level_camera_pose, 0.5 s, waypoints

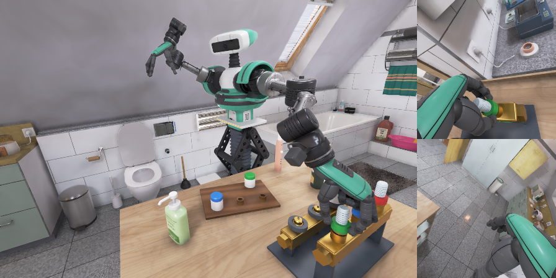R -213 -3 949, 0 100 0, -89 0 -46, 96, tips 15 -12 123, 21 106 124, 4 106 125, -13 107 122, -28 104 102. L 255 317 318, -1 100 0, -83 0 56, 27, tips 15 -25 125, 24 -66 126, 6 -67 125, -9 -40 63, -21 -40 56. Base. Camera 1393, -2 34 94, 100 7 0
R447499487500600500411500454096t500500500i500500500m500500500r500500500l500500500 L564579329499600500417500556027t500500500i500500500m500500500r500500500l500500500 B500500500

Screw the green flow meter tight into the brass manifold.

L564579330499600500491500600011t501493498i499505499m500504499r500500496l500499496
